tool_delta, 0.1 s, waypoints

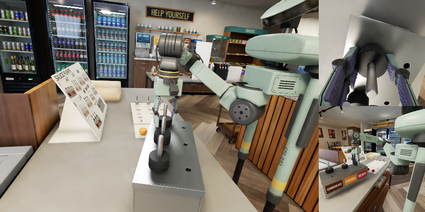R 38 250 561, 0 100 0, 98 0 20, 46. Base. Camera 397, 3 34 94, 100 -8 0

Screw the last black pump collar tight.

R502498500501500523510 B500500500
